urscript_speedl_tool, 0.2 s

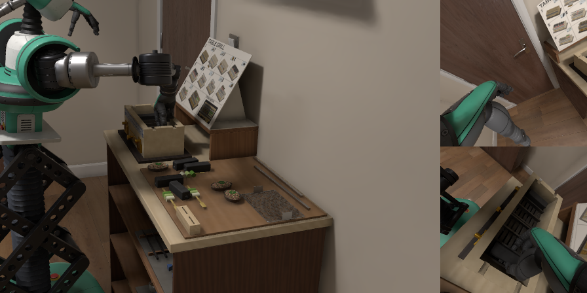R -186 605 1817, 11 92 -37, -36 38 85, 16, tips 14 26 124, 15 69 125, 7 45 63, -10 43 56, -22 41 51. L -573 336 2268, 0 100 0, -85 0 -53, 96, tips 15 12 123, 21 -106 124, 4 -106 125, -13 -107 122, -28 -104 102. Base. Camera 1525, 2 34 94, 100 -5 0

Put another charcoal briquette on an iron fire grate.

speedl(in_tool([-0.001, -0.009, -0.007, 0.37, 0.01, 0.01]), a=5) # right
rq_move(211) # right
set_thumb([0.001, -0.007, 0.000]) # right
set_index([0.000, 0.000, 0.000]) # right
set_middle([0.000, -0.006, 0.026]) # right
set_ring([0.001, -0.005, 0.019]) # right
set_little([-0.001, -0.006, 0.017]) # right
speedl(in_tool([0.000, 0.000, 0.000, 0.00, 0.00, 0.00]), a=5) # left
rq_move(0) # left
set_thumb([0.000, 0.000, 0.000]) # left
set_index([0.000, 0.000, 0.000]) # left
set_middle([0.000, 0.000, 0.000]) # left
set_ring([0.000, 0.000, 0.000]) # left
set_little([0.000, 0.000, 0.000]) # left
set_base([0.000, 0.000, 0.00])
